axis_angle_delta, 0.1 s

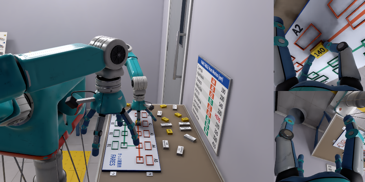R 368 -330 1118, 0 0 -100, 22 98 0, 126, tips 0 -73 123, 72 0 123, 0 72 123, -72 0 123. L 393 271 849, 1 0 -100, 12 -99 0, 33, tips 0 22 123, 90 0 113, 0 -24 123, -90 0 114. Base. Camera 480 -838 1435, -8 93 -35, 99 10 3

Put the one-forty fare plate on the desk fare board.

right position: 0.0 0.0 0.0; index: 0.0 0.0 0.0
left position: -0.1 0.0 -0.2; gripper: 1.8; thumb: 0.0 -0.3 -0.1; index: 0.0 0.0 0.0; middle: 0.0 0.5 -0.1; ring: 0.0 0.0 -0.1
base: 0.0 0.0 0.0
